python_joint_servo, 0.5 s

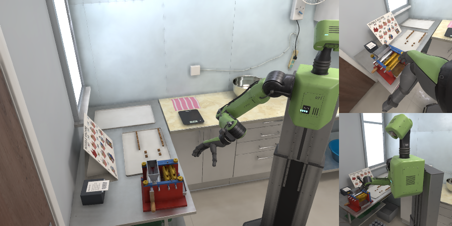R joints -13 43 137 -113 147, 370 -396 1118, 63 -12 -77, -43 -88 -21, 96, tips 15 -27 114, 21 120 115, 4 121 116, -12 121 112. Torso joints 899. Base. Camera 1348 2 1973, -75 -44 -49, -49 87 -3
arm.servo_j([-0.228, 0.758, 2.397, -1.977, 2.570])
arm.gripper.move(0.096)
arm.move_thumb(0.015, -0.027, 0.114)
arm.move_index(0.021, 0.120, 0.115)
arm.move_middle(0.004, 0.121, 0.116)
arm.move_ring(-0.012, 0.121, 0.112)
torso.move(0.899)
base.move(0.000, 0.000, 0.000)

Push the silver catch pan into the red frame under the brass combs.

arm.servo_j([-0.190, 0.772, 2.479, -1.970, 2.587])
arm.move_ring(-0.012, 0.122, 0.112)
